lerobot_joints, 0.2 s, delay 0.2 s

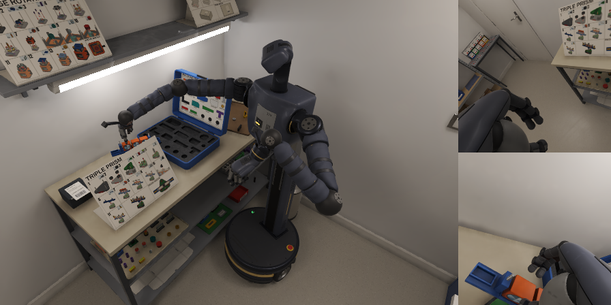R joints 90 44 -113 47 -111 83 -70, 621 -564 210, 3 0 -100, -19 -98 0, 39, tips 15 20 125, 24 74 125, 6 74 125, -10 40 66, -21 39 59. L joints 58 53 -31 133 70 -101 41, 438 202 388, -1 0 -100, -94 34 1, 21, tips 15 -29 125, 24 -65 125, 7 -65 125, -10 -41 66, -21 -39 60. Torso joints 840. Base. Camera 974 792 1192, -49 -60 -64, -79 62 2
{"right_j1.pos": 90.5, "right_j2.pos": 44.3, "right_j3.pos": -112.7, "right_j4.pos": 47.2, "right_j5.pos": -110.7, "right_j6.pos": 82.6, "right_j7.pos": -70.1, "right_grip.pos": 41, "right_thumb_x.pos": 15.1, "right_thumb_y.pos": 19.6, "right_thumb_z.pos": 124.8, "right_index_x.pos": 23.8, "right_index_y.pos": 73.8, "right_index_z.pos": 125.5, "right_middle_x.pos": 6.0, "right_middle_y.pos": 73.8, "right_middle_z.pos": 124.8, "right_ring_x.pos": -9.8, "right_ring_y.pos": 40.2, "right_ring_z.pos": 66.0, "right_little_x.pos": -21.1, "right_little_y.pos": 39.1, "right_little_z.pos": 59.2, "left_j1.pos": 58.3, "left_j2.pos": 53.0, "left_j3.pos": -30.6, "left_j4.pos": 133.0, "left_j5.pos": 69.7, "left_j6.pos": -100.9, "left_j7.pos": 40.8, "left_grip.pos": 22, "left_thumb_x.pos": 14.7, "left_thumb_y.pos": -28.9, "left_thumb_z.pos": 124.7, "left_index_x.pos": 23.9, "left_index_y.pos": -65.2, "left_index_z.pos": 125.5, "left_middle_x.pos": 6.8, "left_middle_y.pos": -65.5, "left_middle_z.pos": 125.0, "left_ring_x.pos": -9.8, "left_ring_y.pos": -40.7, "left_ring_z.pos": 65.7, "left_little_x.pos": -21.1, "left_little_y.pos": -39.3, "left_little_z.pos": 59.5, "t1.pos": 840.5, "forward.pos": 0.0, "left.pos": 0.0, "turn_left.pos": 0.0}

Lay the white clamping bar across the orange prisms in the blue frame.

{"right_j1.pos": 95.4, "right_j2.pos": 48.8, "right_j3.pos": -108.3, "right_j4.pos": 54.3, "right_j5.pos": -107.1, "right_j6.pos": 90.8, "right_j7.pos": -49.4, "right_grip.pos": 41, "right_thumb_x.pos": 15.2, "right_thumb_y.pos": 19.6, "right_thumb_z.pos": 124.8, "right_index_x.pos": 23.8, "right_index_y.pos": 74.6, "right_index_z.pos": 125.5, "right_middle_x.pos": 5.9, "right_middle_y.pos": 74.6, "right_middle_z.pos": 124.8, "right_ring_x.pos": -9.8, "right_ring_y.pos": 40.0, "right_ring_z.pos": 66.0, "right_little_x.pos": -20.8, "right_little_y.pos": 39.2, "right_little_z.pos": 59.3, "left_j1.pos": 58.3, "left_j2.pos": 53.0, "left_j3.pos": -30.5, "left_j4.pos": 133.0, "left_j5.pos": 69.7, "left_j6.pos": -100.9, "left_j7.pos": 40.8, "left_grip.pos": 22, "left_thumb_x.pos": 14.6, "left_thumb_y.pos": -28.4, "left_thumb_z.pos": 124.9, "left_index_x.pos": 24.1, "left_index_y.pos": -65.6, "left_index_z.pos": 125.8, "left_middle_x.pos": 6.8, "left_middle_y.pos": -65.3, "left_middle_z.pos": 124.9, "left_ring_x.pos": -9.8, "left_ring_y.pos": -40.7, "left_ring_z.pos": 65.7, "left_little_x.pos": -21.7, "left_little_y.pos": -39.4, "left_little_z.pos": 59.0, "t1.pos": 840.5, "forward.pos": 0.0, "left.pos": 0.0, "turn_left.pos": 0.0}
